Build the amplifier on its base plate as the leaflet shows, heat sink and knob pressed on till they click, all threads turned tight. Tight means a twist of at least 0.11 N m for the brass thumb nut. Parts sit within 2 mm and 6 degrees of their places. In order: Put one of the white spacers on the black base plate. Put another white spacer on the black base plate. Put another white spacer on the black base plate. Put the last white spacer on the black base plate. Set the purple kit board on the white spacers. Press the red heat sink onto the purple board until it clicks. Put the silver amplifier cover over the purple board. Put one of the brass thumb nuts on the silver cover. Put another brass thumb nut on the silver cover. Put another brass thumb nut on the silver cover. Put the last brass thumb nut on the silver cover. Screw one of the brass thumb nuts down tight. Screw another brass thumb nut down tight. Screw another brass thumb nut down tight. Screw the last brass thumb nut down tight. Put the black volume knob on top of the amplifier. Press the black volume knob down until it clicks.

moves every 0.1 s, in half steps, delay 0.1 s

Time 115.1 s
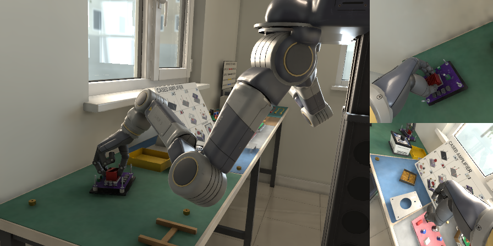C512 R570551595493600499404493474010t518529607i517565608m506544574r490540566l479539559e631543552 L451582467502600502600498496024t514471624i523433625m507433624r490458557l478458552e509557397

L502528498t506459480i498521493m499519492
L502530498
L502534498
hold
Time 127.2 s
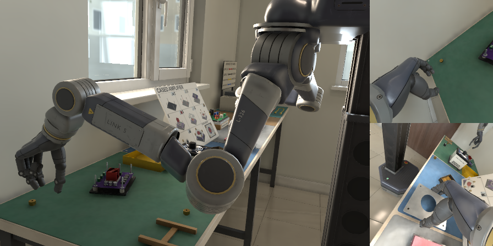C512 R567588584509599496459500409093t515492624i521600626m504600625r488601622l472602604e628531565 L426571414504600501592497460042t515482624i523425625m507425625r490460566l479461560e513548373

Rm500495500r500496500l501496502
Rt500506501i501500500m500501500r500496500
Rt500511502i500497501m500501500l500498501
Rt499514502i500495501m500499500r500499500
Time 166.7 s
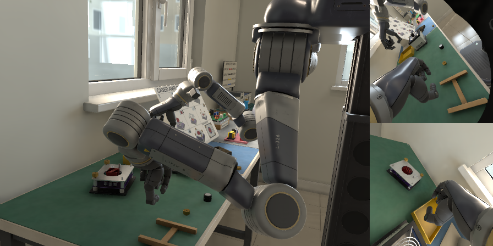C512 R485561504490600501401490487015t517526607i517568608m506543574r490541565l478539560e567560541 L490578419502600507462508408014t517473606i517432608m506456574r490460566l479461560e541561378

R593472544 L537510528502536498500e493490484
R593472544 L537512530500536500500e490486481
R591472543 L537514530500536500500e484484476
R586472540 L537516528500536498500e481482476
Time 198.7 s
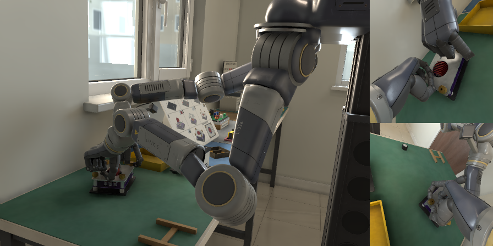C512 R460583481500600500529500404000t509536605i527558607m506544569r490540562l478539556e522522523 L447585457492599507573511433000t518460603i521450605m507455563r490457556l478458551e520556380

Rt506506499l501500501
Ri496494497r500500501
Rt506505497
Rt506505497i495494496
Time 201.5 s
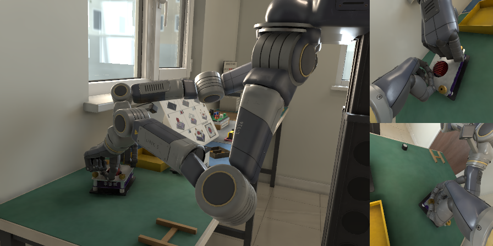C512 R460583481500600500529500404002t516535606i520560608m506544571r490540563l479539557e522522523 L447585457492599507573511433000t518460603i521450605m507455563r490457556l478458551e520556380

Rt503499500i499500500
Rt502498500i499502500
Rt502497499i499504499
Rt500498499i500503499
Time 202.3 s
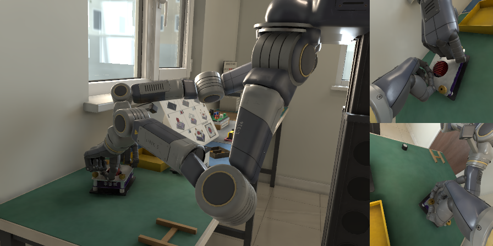C512 R460583481500600500529500404006t510532606i526562608m506544571r490540563l479539557e522522523 L447585457492599507573511433000t518460603i521450605m507455563r490457556l478458551e520556380

Rt499505499i501494499
Rt504508499i496492498
Rt506509498i495491497
Rt506505499
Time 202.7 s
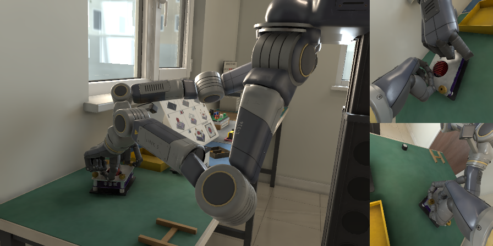C512 R460583481500600500529500404000t509537606i527557608m506544571r490540563l479539557e522522523 L447585457492599507573511433000t518460603i521450605m507455563r490457556l478458551e520556380

Rt506505498i496494497
Ri495494496
Rt507505497i495494496
Ri495494496
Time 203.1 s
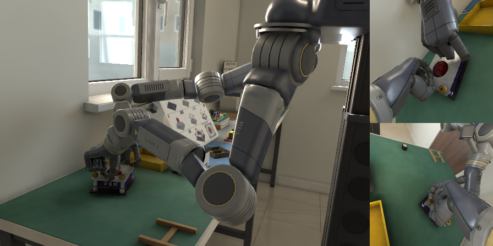C512 R460583481500600500529500404000t511536606i524558608m506544571r490540563l479539557e522522523 L447585457492599507573511433000t518460603i521450606m507455563r490457556l478458551e520556380

Rt508506496
Ri497494496
Rt506507496
hold
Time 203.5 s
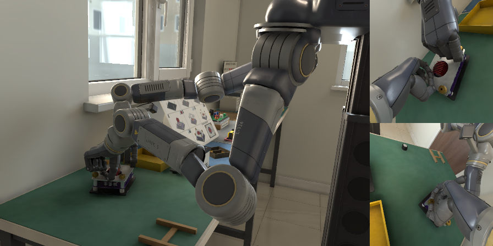C512 R460583481500600500529500404002t516534606i519559608m506544571r490540563l479539557e522522523 L447585457492599507573511433000t518460603i521450605m507455563r490457556l478458551e520556380

Rt503499500i499501500
Rt502497500i499504500
hold
Rt497498499i502502499
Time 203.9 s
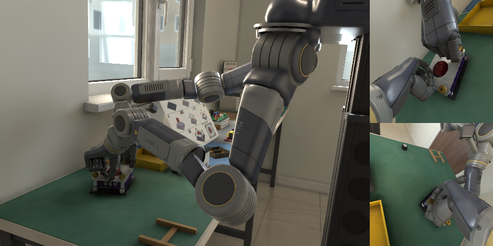C512 R460583481500600500529500404007t519532606i518563608m506544571r490540563l479539557e521522523 L447585457492599507573511433000t518460603i521450605m507455563r490457556l478458551e520556380

Rt492500500i507500500
Rt489502500i510497500
Rt491502500i509496500
Rt496504500i503495499
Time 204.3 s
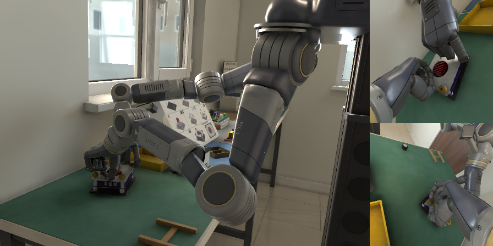C512 R460583481500600500529500404005t508533606i528561608m506544571r490540563l479539557e522522523 L447585457492599507573511433000t518460603i521450605m507455563r490457556l478458551e520556380

Rt502507499i497493498
Rt506509498i495491497
Rt506506498i495493497
Rt506505498
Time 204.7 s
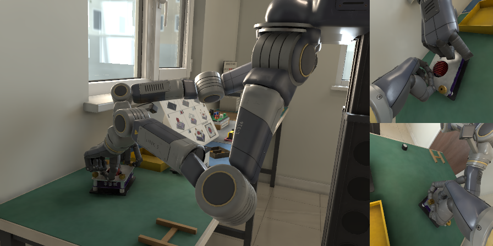C512 R460583481500600500529500404000t509537606i527557608m506544571r490540563l479539557e522522523 L447585457492599507573511433000t518460603i521450605m507455563r490457556l478458551e520556380

hold
Rt506505497i496494496
Rt507505497
Ri496494497
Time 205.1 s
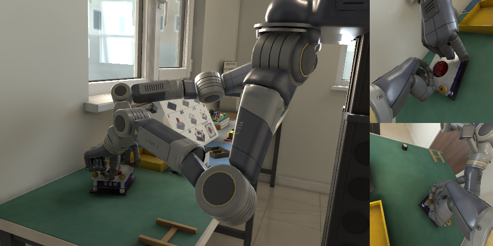C512 R460583481500600500529500404000t512536606i524558608m506544571r490540563l479539557e522522523 L447585457492599507573511433000t518460603i521450605m507455563r490457556l478458551e520556380

Rt507506496
Rt506507496i497493496
Rt506507496i499493496
Rt503499500i499500500
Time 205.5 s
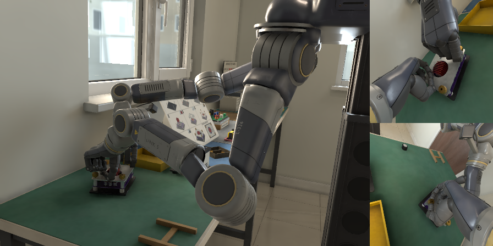C512 R460583481500600500529500404002t517534606i519559608m506544571r490540563l479539557e521522523 L447585457492599507573511433000t518460603i521450605m507455563r490457556l478458551e520556380

Rt502498500i499503500
Rt502497499i499504499
Rt500498499i501503499
Rt494499500i505501500
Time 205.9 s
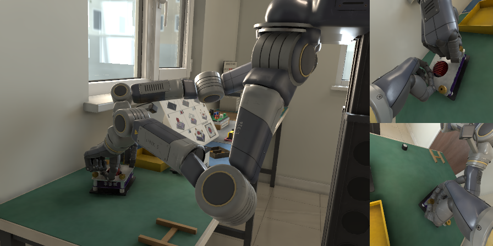C512 R460583481500600500529500404007t519531605i518564608m506544571r490540563l479539557e522522523 L447585457492599507573511433000t518460603i521450605m507455563r490457556l478458551e520556380

Rt490501500i509498500
Rt489502500i510496500
Rt493503500i505495500
Rt500506500i500494499
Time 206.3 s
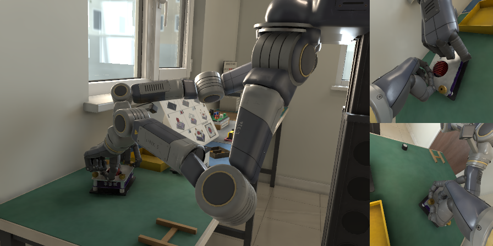C512 R460583481500600500529500404004t507533606i529560608m506544571r490540563l479539557e522522523 L447585457492599507573511433000t518460603i521450605m507455563r490457556l478458551e520556380

Rt505509498i495492497
Rt506509498i495491497
Rt506505498i496493497
Ri496494497
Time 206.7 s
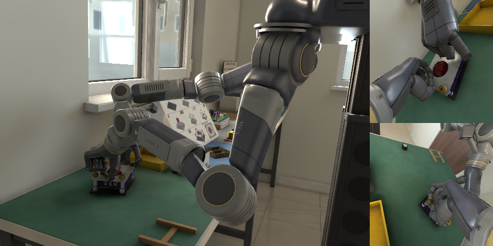C512 R460583481500600500529500404000t510537606i527557608m506544571r490540563l479539557e522522523 L447585457492599507573511433000t518460603i521450605m507455563r490457556l478458551e520556380

Rt506505497
Rt507505497i496494496
Ri496494496
Rt507506496i495494496
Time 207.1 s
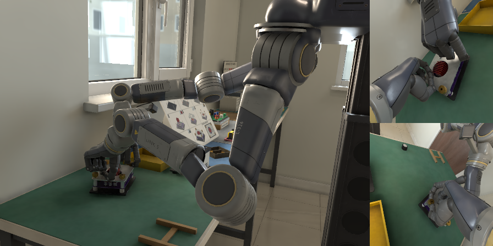C512 R460583481500600500529500404000t512535606i524558608m506544571r490540563l479539557e522522523 L447585457492599507573511433000t518460603i521450605m507455563r490457556l478458551e520556380

Rt507506496
Rt506507496
Rt505507496
Rt502499500i500502500
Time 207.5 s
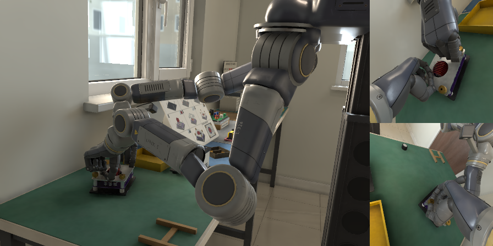C512 R460583481500600500529500404003t518534606i518559608m507544571r490540563l479539557e521522522 L447585457492599507573511433000t518460603i521450605m507455563r490457556l478458551e520556380

Rt502497500i500505500
Rt501497499
Rt496499499i503502499
Rt491500500i507499500
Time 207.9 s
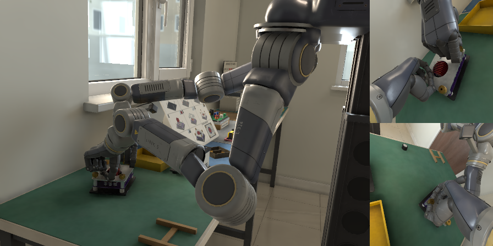C512 R460583481500600500529500404008t518531605i519564608m507544571r490540563l479539557e522522523 L447585457492599507573511433000t518460603i521450605m507455563r490457556l478458551e520556380

Rt489502501i510496500
Rt492503501i508495500
Rt497504500i502494499
Rt503507498i497493498
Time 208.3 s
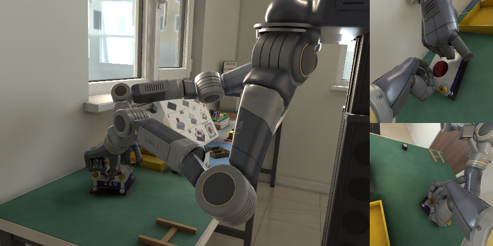C512 R460583481500600500529500404002t507534606i529559608m507544571r490540563l479539557e522522523 L447585457492599507573511433000t518460603i521450605m507455563r490457556l478458551e520556380

Rt506509497i495491497
Rt506506498i495493497
hold
Rt506505497i495494496
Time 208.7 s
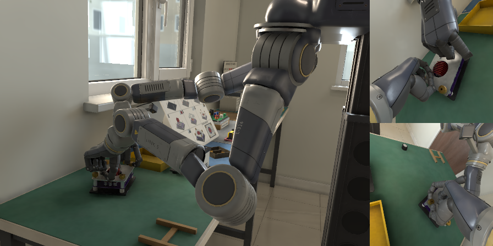C512 R460583481500600500529500404000t510537606i526557608m507544571r490540563l479539557e522522523 L447585457492599507573511433000t518460603i521450605m507455563r490457556l478458551e520556380

Rt506505497
Rt507505497i496494496
Rt507506496i496494496
Rt507506496
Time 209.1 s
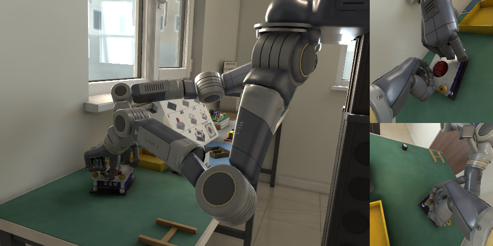C512 R460583481500600500529500404002t514535606i521559608m507544571r490540563l479539557e522522523 L447585457492599507573511433000t518460603i521450605m507455563r490457556l478458551e520556380

Rt506507496i498493496
Rt505507496
Rt502499500i499500500
Rt502498500i499504500
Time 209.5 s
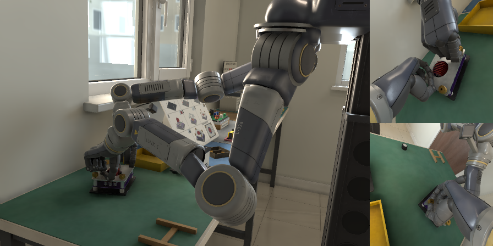C512 R460583481500600500529500404003t518534606i518560608m507544571r490540563l479539557e521522522 L447585457492599507573511433000t518460603i521450605m507455563r490457556l478458551e520556380

Rt502497500i500504500
R502502500t499498499i502503499
Rt493500499i506500499
R500500500t489501500i509498500
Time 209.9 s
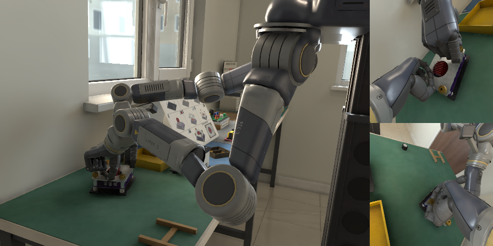C512 R460583481500600500529500404008t517531605i521564608m507544571r490540563l479539557e522522522 L447585457492599507573511433000t518460603i521450605m507455563r490457556l478458551e520556380

Rt490502500i509496500
Rt495503500i504495500
Rt501506499i499493498
Rt505509498i495491497
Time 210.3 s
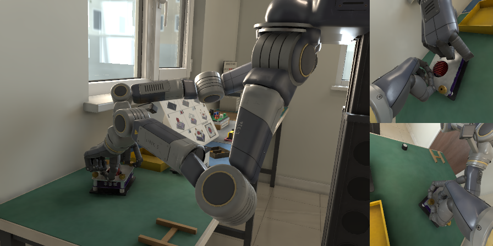C512 R460583481500600500529500404001t508535605i528558607m507544571r490540563l479539557e522522522 L447585457492599507573511433000t518460603i521450605m507455563r490457556l478458551e520556380

Rt506507498i495492497
Rt506505498
Ri496494497
Rt506505497i496494496
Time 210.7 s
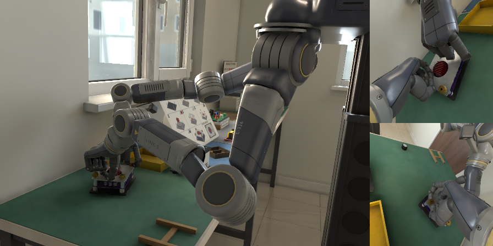C512 R460583481500600500529500404000t510536606i526557608m507544571r490540563l479539557e521522522 L447585457492599507573511433000t518460603i521450606m507455563r490457556l478458551e520556380

Rt507505497i496494496
Rt507506497i496494496
Rt507506497
Rt506507496i497493496
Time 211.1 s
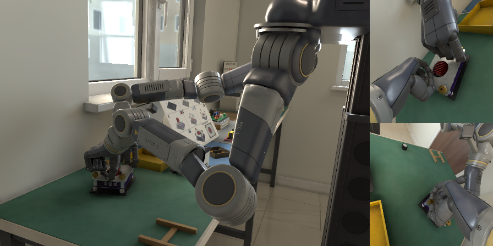C512 R460583481500600500529500404002t515535606i521559608m507544571r490540563l479539557e521522522 L447585457492599507573511433000t518460603i521450605m507455563r490457556l478458551e520556380

Rt506507496
Rt503499500i498500500
Ri500502500
Rt502497500i499504500
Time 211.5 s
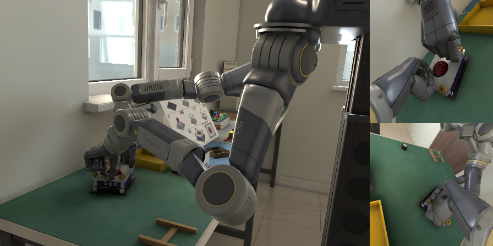C512 R460583481500600500529500404004t518534606i518560608m507544571r490540563l479539557e521522522 L447585457492599507573511433000t518460603i521450606m507455563r490457556l478458551e520556380

Rt500498499i500503499
Rt496499499i504502499
Rt491501500i509499500
Rt489502500i510496500
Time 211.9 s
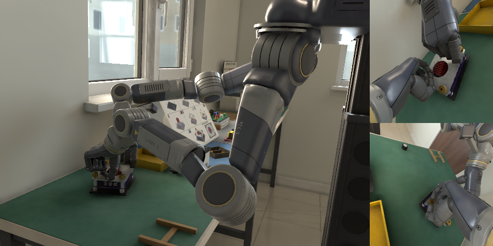C512 R460583481500600500529500404007t514532605i522564608m507544571r490540563l479539557e522522522 L447585457492599507573511433000t518460603i521450605m507455563r490457556l478458551e520556380

Rt493503500i507495500
Rt499505500i501494499
Rt504507499i496492498
Rt506509498i495491497
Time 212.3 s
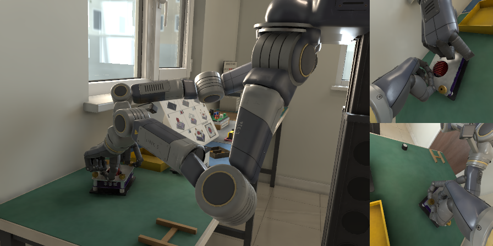C512 R460583481500600500529500404000t509537606i528557607m507544571r490540563l479539557e522522522 L447585457492599507573511433000t518460603i521450606m507455563r490457556l478458551e520556380

Rt506506498i495493497
Rt506505498
Ri495494496
Rt507505497i496494496
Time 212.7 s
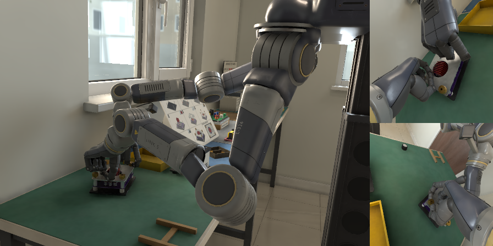C512 R460583481500600500529500404000t511536606i525558608m507544571r490540563l479539557e521522522 L447585457492599507573511433000t518460603i521450606m507455563r490457556l478458551e520556380

Rt507505496i496494496
Rt507506496i496494496
Rt507506496
hold
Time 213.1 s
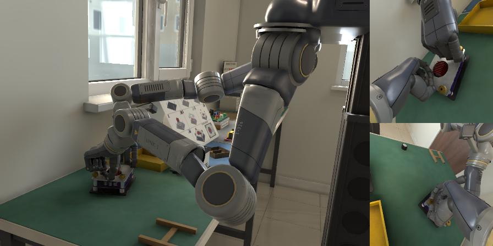C512 R460583481500600500529500404002t515535606i520559608m507544571r490540563l479539557e521522522 L447585457492599507573511433000t518460603i521450605m507455563r490457556l478458551e520556380

Rt505507496i500493497
Rt503499500i499501500
Rt503497500i499505500
hold
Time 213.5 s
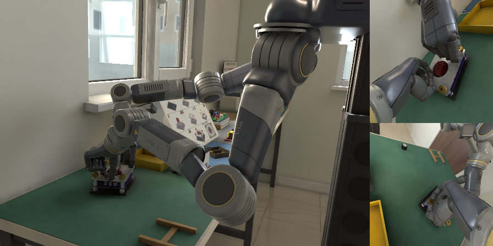C512 R460583481500600500529500404005t519533606i518562608m507544571r490540563l479539557e521522522 L447585457492599507573511433000t518460603i521450605m507455563r490457556l478458551e520556380

Rt498498499i503503499
Rt492500500i507500500
Rt489502500i510497500
Rt490502500i508496500
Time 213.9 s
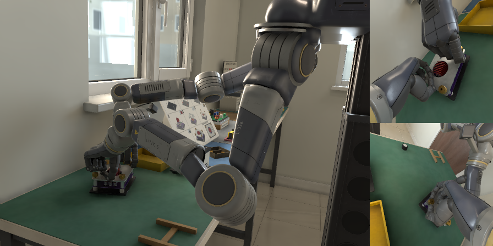C512 R460583481500600500529500404007t514531606i523564608m507544571r490540563l479539557e522522522 L447585457492599507573511433000t518460603i521450605m507455563r490457556l478458551e520556380

Rt496504499i503495499
Rt502507499i497493498
Rt506509498i495491497
Rt506506499
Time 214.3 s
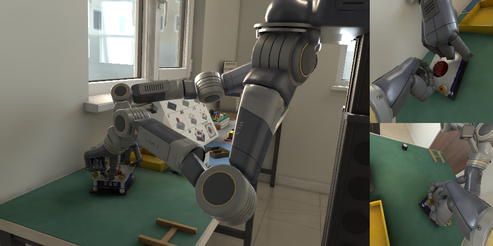C512 R460583481500600500529500404000t509537606i527558607m507544571r490540563l479539557e522522522 L447585457492599507573511433000t518460603i521450606m507455563r490457556l478458551e520556380

Rt506505498i496493497
Rt506505497
Rt507505497i495493496
Rt507506497i495493496
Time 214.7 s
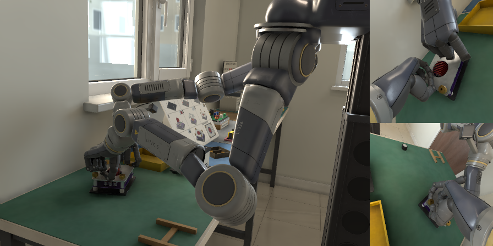C512 R460583481500600500529500404000t511536606i525558608m507544571r490540563l479539557e521522522 L447585457492599507573511433000t518460603i521450606m507455563r490457556l478458551e520556380

Rt507506496
Rt507506496i497493496
Rt506507496i498493496
Rt505507496
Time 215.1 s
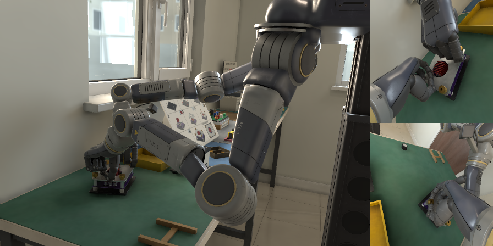C512 R460583481500600500529500404002t517534606i519559608m507544571r490540563l479539557e521522522 L447585457492599507573511433000t518460603i521450605m507455563r490457556l478458551e520556380

Rt502499500i499500500
Rt501498500i499503500
Rt501497500i499505500
Rt499498499i501503499
